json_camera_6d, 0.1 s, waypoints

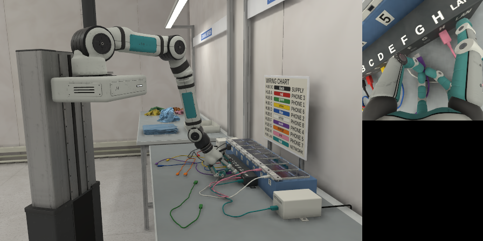R 216 255 1487, 59 78 21, -78 62 -8, 7, tips 0 -9 131, 97 -32 141, 9 9 132, -8 8 132, -98 -32 141. Base. Camera 1366, -3 -99 -16
{"arm": {"position": [0.216, 0.255, 1.487], "rotation": [0.192, 0.113, -0.975, -0.784, 0.616, -0.083], "gripper": 0.007, "thumb": [0.000, -0.009, 0.131], "index": [0.097, -0.032, 0.141], "middle": [0.009, 0.009, 0.132], "ring": [-0.008, 0.008, 0.132], "little": [-0.098, -0.032, 0.141]}, "base": [0.000, 0.000, 0.000]}

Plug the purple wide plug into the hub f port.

{"arm": {"position": [0.217, 0.255, 1.487], "rotation": [0.195, 0.109, -0.975, -0.781, 0.618, -0.087], "gripper": 0.008, "thumb": [0.000, -0.012, 0.132], "index": [0.110, -0.036, 0.132], "middle": [0.007, 0.009, 0.132], "ring": [-0.007, 0.010, 0.132], "little": [-0.108, -0.035, 0.133]}, "base": [0.000, 0.000, 0.000]}
